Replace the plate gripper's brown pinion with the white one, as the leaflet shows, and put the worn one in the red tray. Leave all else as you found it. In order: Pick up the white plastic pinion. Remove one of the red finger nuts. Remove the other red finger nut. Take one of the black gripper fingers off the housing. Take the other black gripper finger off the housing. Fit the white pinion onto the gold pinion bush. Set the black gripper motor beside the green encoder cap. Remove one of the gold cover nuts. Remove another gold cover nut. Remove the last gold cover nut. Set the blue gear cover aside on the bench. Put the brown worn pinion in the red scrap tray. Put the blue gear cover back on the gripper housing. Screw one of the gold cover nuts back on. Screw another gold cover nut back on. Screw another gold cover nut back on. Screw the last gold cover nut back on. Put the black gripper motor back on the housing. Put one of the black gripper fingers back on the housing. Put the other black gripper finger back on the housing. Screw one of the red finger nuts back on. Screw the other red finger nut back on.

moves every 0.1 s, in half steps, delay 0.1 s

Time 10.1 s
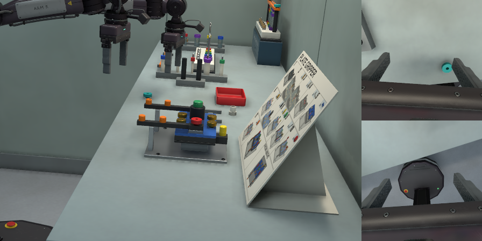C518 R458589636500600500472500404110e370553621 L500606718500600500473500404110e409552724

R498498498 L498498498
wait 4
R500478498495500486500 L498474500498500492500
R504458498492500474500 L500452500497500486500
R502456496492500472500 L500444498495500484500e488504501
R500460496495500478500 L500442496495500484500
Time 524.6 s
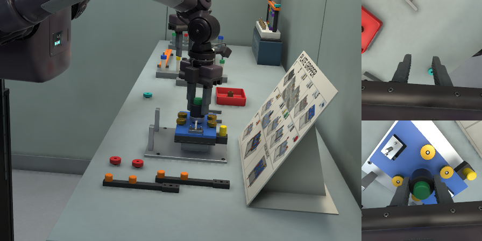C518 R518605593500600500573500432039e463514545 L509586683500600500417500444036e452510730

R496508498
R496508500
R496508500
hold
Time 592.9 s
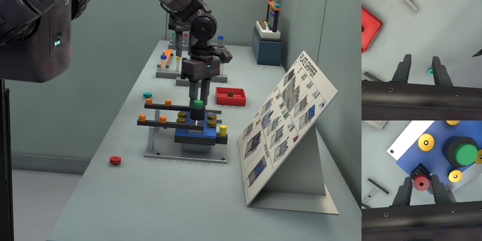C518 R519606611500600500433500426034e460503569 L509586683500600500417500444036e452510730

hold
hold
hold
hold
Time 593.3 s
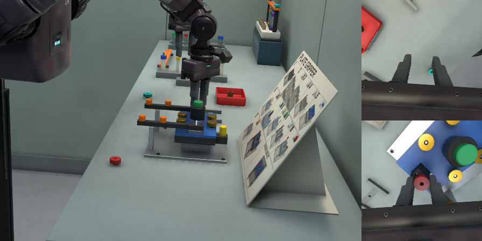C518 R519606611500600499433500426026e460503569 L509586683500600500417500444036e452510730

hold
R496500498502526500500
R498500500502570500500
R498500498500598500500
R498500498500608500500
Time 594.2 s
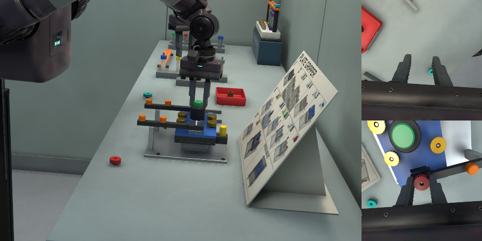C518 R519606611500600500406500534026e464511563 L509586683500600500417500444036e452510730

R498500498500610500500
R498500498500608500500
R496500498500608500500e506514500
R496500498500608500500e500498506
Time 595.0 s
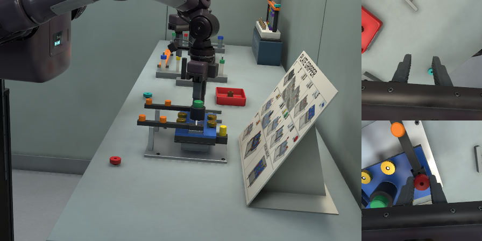C518 R519606611500600500544500590026e467518559 L509586682500600500417500444036e452510730

R498500500500608500500e504506506
R498500500500610500500e504506506
R498500500500610500500e502504506
R498500500500608500500e502506504
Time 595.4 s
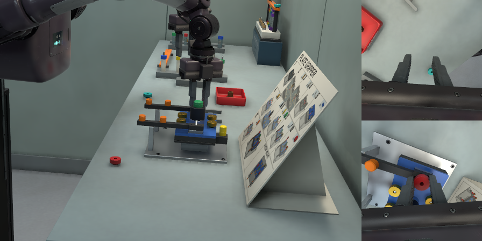C518 R519606611500600500596500528026e467517560 L509586682500600500417500444036e452510730

R498500500500608500500e502504504
R498500500502610500500e502502504
R498500500502610500500e502504504
R498500500500608500500e502504506
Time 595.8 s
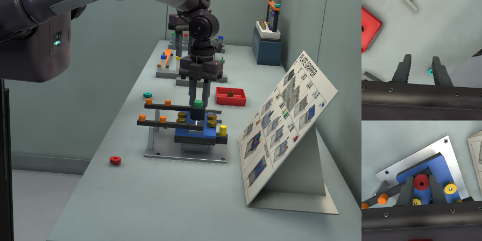C518 R519606611500600500585500447026e467517560 L509586682500600500417500444036e452510730

R498500500500608500500e502504504
R498500500502608500500e502504502
R498500500502584500500
R498500500502540500500
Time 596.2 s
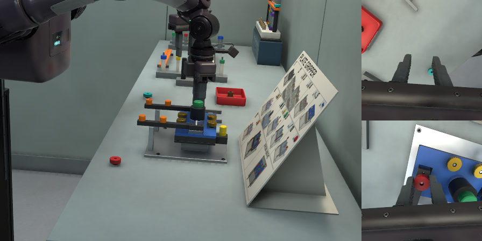C518 R519606611500600500521500402026e467518560 L509586683500600500417500444036e452510730

hold
hold
R498500500500500500514
R498500500500500500507
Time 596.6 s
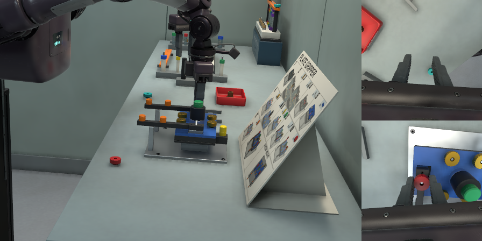C518 R519606611499600500511500401026e468518560 L509586683500600500417500444036e452510730

hold
hold
R498500498502492498500
R496498498502452498500
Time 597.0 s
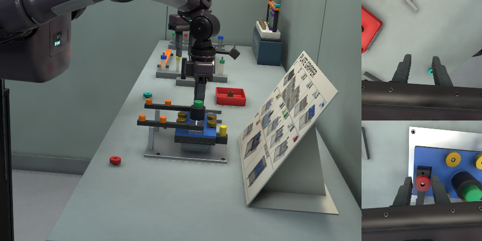C518 R519606612500600500512500401033e468519560 L509586683500600500417500444036e452510730

R496498496500412500500
R496498498500394500500e490474521
R498498500500392500500
R498498498500392498500
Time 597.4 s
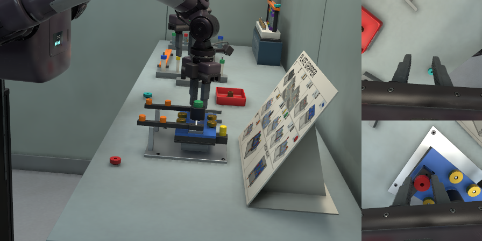C518 R519606612500600500570500429033e466515561 L509586683500600500417500444036e452510730

R498500498500392498500e489476519
R498498498500392500500
R496498498500392500500
R496498498500392500500e495492512
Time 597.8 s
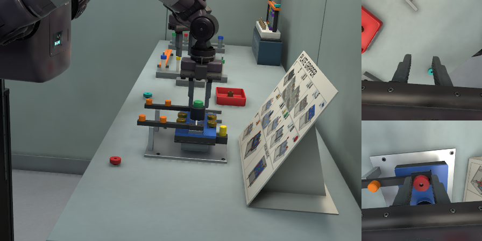C518 R519606612500600500600500504033e463509565 L509586683500600500417500444036e452510730

R498498498500392500500e499500508
R498500498502390500500e502502504
R498498498502390500500e502504502
R496498498500392500500e502504504
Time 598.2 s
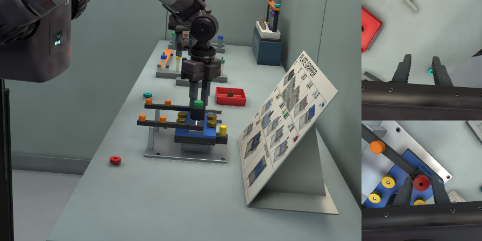C518 R519606612500600500564500577033e462507566 L509586683500600500417500444036e452510730

R496498500500392498500e504506504
R496498500500390498500e502502504
R498500498500392500500e502504504
R498498498500392500500e502504506
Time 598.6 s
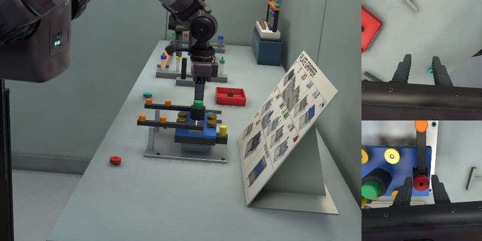C518 R519606612500600500486500599033e462507566 L509586683500600500417500444036e452510730

R498498498500390500500e502504504
R496498498500390500500e504504502
R496500498500392500500e504504504
R498500498500392500500e502504504
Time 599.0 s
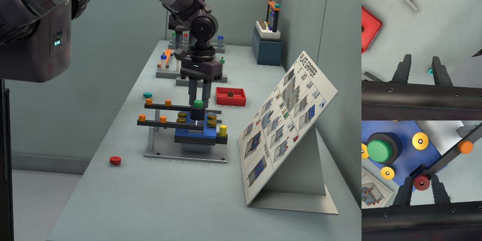C518 R519606611500600500417500556033e462507566 L509586683500600500417500444036e452510730

R498498500502392500500e502502506
R498498500502392500500e502502504
R496498498500390500500e502504506
R496498498500390500500e502504506
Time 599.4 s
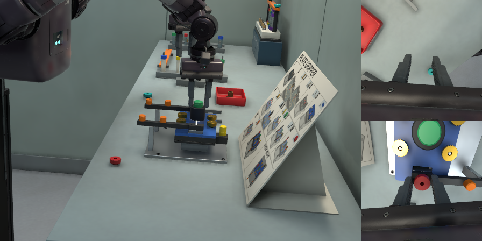C518 R519606612500600500403500477033e462506566 L509586683500600500417500444036e452510730

R498498498500400500500
R498500498500438498500
R496498498500478500500
R498498498
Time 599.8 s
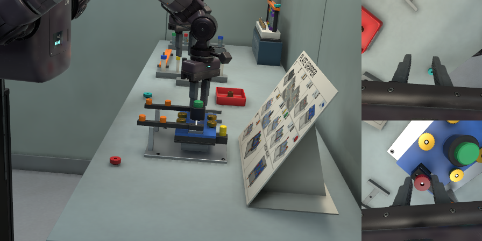C518 R519606612500600500433500426033e461505567 L509586683500600500417500444036e452510730

hold
R498500498500500498467
R496498498
hold
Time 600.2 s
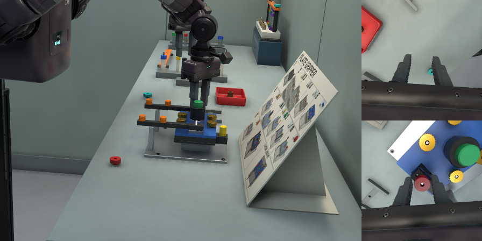C518 R519606611500600500433500426033e461505568 L509586683500600500417500444036e452510730

hold
hold
hold
R498500500500508500500
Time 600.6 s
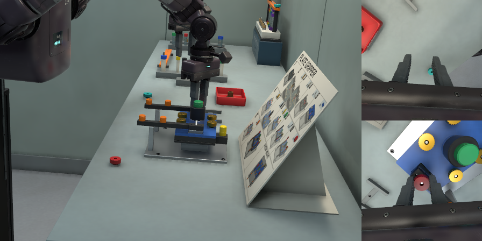C518 R519606611500600500433500426025e461505567 L509586683500600500417500444036e452510730

R498500500500548500500
R498500500502588500500
R498500498502606500500
R498500500502608500500
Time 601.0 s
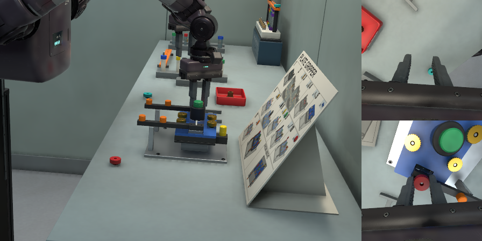C518 R519606611500600500407500463025e462507566 L509586683500600500417500444036e452510730

R498500500500608500500
R498500500500610500500
R496500500502610500500
R496500500502608500500
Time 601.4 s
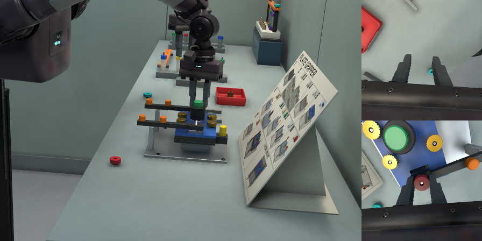C518 R519606611500600500410500544025e466513562 L509586683500600500417500444036e452510730

R496500500502608500500e510524495
R496500500502610500500e506512500
R496500500500610500500e502506504
R496500500500608500500e502502506
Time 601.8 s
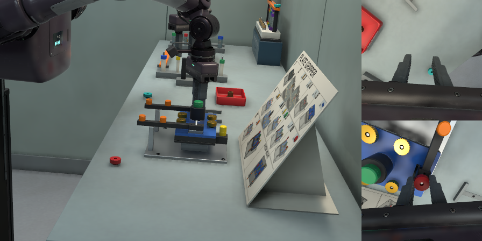C518 R519606611500600500473500596025e467517560 L509586683500600500417500444036e452510730

R498500500500608500500e502506504
R498500500500608500500e502506502
R496500500500608500500e502504504
R496500500500610500500e502504502
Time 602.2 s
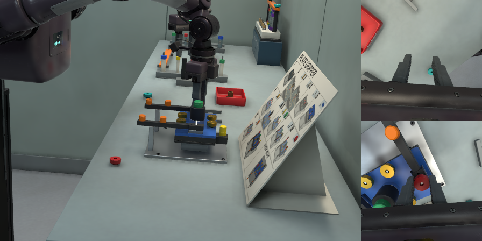C518 R519606611500600500553500585025e468518560 L509586682500600500417500444036e452510730

R498500500500610500500e500504502
R498500500500608500500e500502504
R498500500500608500500e500500506
R498500500500610500500e502504502
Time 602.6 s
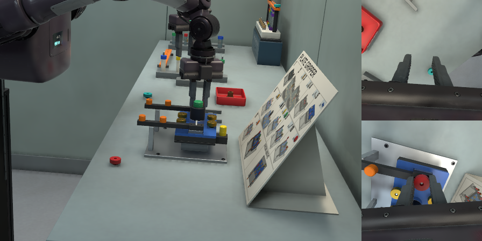C518 R519606611500600500598500518025e467518560 L509586683500600500417500444036e452510730

R498500500500610500500e502506502
R498500500500610500500e500502502
R498500500500608500500e500502502
R498500500500608500500e500502502
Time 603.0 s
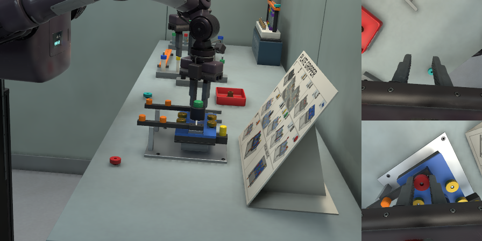C518 R519606611500600500579500439025e468518560 L509586683500600500417500444036e452510730

R498500500500608500500e500504502
R498500500500600500500e502508500
R498500500502562500500
R498500500502522500500
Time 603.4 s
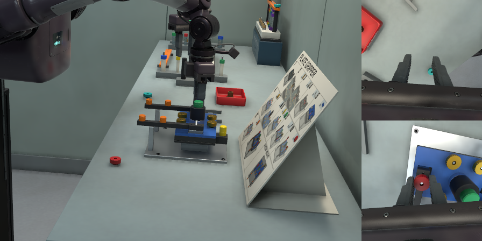C518 R519606611500600500516500401025e468518560 L509586683500600500417500444036e452510730

hold
hold
R498500500500500500515
R498500500500500500508
hold
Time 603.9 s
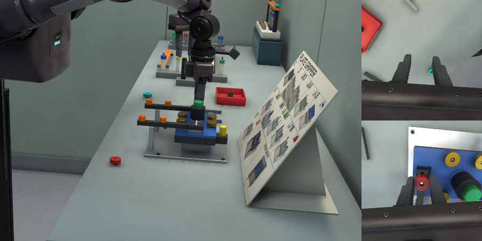C518 R519606611500600500511500401025e468519560 L509586683500600500417500444036e452510730

hold
hold
hold
R496498496
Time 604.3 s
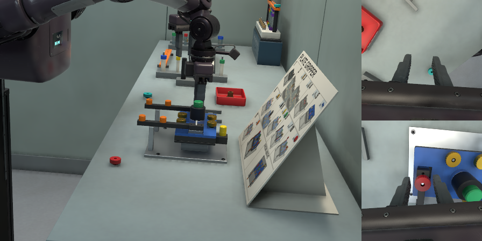C518 R519607612500600500511500401033e468519560 L509586683500600500417500444036e452510730

hold
R496498498500492498500
R498498500500452498500
R498498498500412500500e491478515
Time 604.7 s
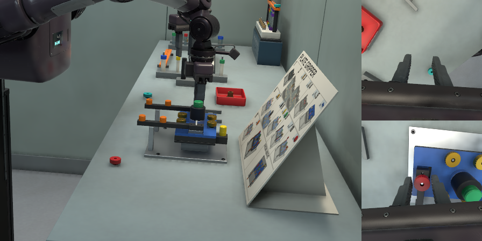C518 R519607612500600500513500401033e468518559 L509586683500600500417500444036e452510730

R496498498500396500500
R496498498500392500500
R498500498500390500500e488474521
R498498498500390500500
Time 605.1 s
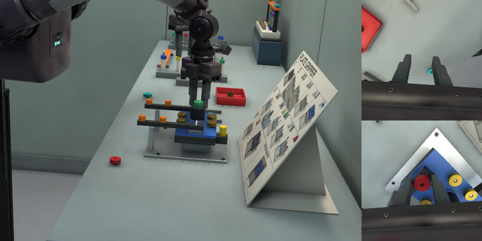C518 R519607612500600500577500436033e466513562 L509586683500600500417500444036e452510730

R496498498500392500500
R496500498500392500500
R498498498500392500500e497496510
R498498498502392498500
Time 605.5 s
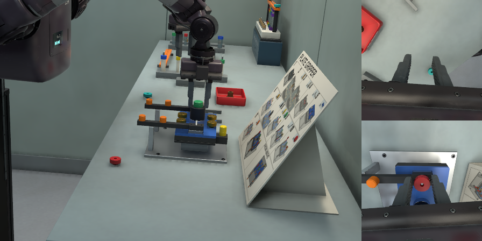C518 R519607612500600500599500515033e462507566 L509586683500600500417500444036e452510730

R498500498502392500500e502504502
R496498498500392500500e504508504
R498498500500392500500e502506504
R498498500500390498500e502504504
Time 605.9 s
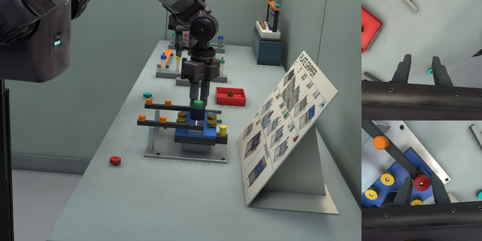C518 R519607611500600500556500583033e462507566 L509586683500600500417500444036e452510730

R496498498500390498500e504504504
R496498498500392500500e504504502
R498498498500392500500e502502506
R498500498500390500500e502504506
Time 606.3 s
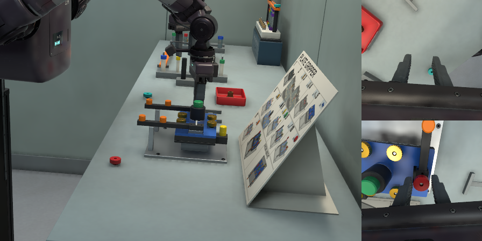C518 R519606612500600500476500597033e462507566 L509586683500600500417500444036e452510730

R496500498500390500500e502504504
R498498500500392500500e502504504
R498498498500392500500e504506504
R496498498500392500500e502504504
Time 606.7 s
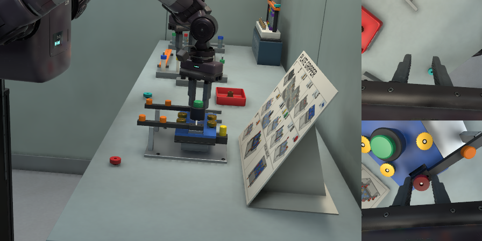C518 R519607612500600500412500547033e462507566 L509586683500600500417500444036e452510730

R496498498500392500500e502504502
R498498498500398500500
R498500498502438500500
R498500500500478500500
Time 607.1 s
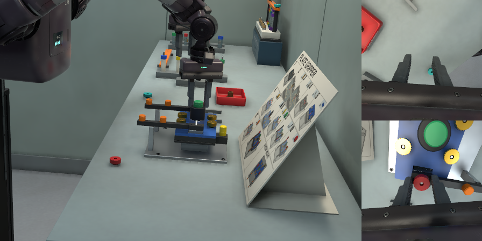C518 R519606611500600500405500469033e462506567 L509586683500600500417500444036e452510730

hold
R496498498
hold
R498498498502502500467
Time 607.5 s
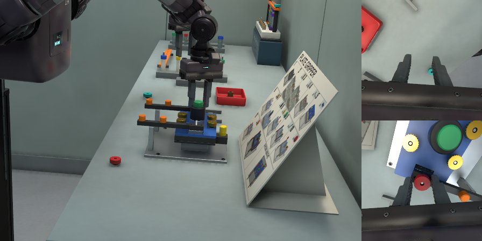C518 R519607612500600500409500459033e461506567 L509586683500600500417500444036e452510730

hold
R498498498500500500500
hold
R498498498500508500500
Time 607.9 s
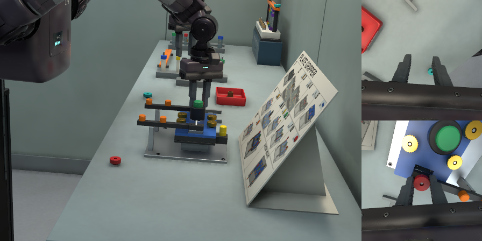C518 R519607612500600500408500460026e461506567 L509586682500600500417500444036e452510730

R498498498500546500500
R496498500500588498500
R496498500500606498500
R496498500500608500500
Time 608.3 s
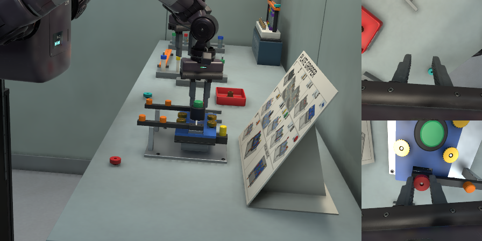C518 R519607611500600500400500494026e463508565 L509586683500600500417500444036e452510730

R498498500500608502500
R498498498502604500500
R496498498502578498500
R496498500500550500500
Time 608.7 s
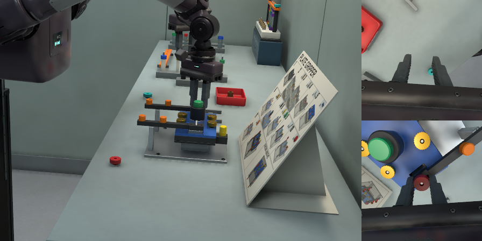C518 R519607611500600500427500569026e466514561 L509586683500600500417500444036e452510730

R496498500500538500500
R496498500500536500500
R496498500500536500500
R496498500502540500500
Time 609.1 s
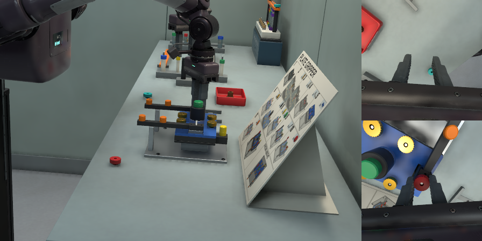C518 R519607611500600500455500589026e467517560 L509586683500600500417500444036e452510730

R498498500502566500500e504506504
R498498500500594500500e499498510
R498498500500606500500e502504506
R496498500502608500500e504506502
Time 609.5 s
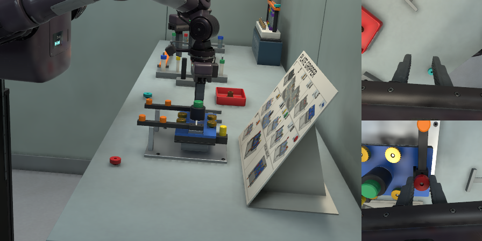C518 R519607611500600500504500600026e467517560 L509586682500600500417500444036e452510730

R498498500502610500500e502502504
R498498500502608500500e502504504
R498498500502608500500e502506502
R498498500500608500500e502504504
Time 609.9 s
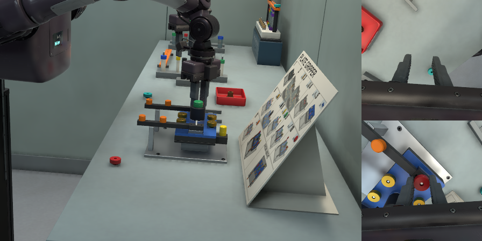C518 R519607611500600500576500565026e467518560 L509586682500600500417500444036e452510730

R498498500500594500500e502502504
R496498500502580500500e500498504
R496498500502574500500
R498498500502570500500e504508502
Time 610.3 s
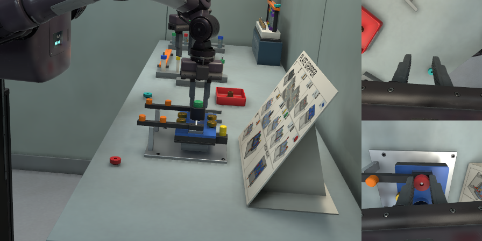C518 R519607611500600500600500498026e467517560 L509586682500600500417500444036e452510730

R498498498500494500500e502502506
hold
hold
hold
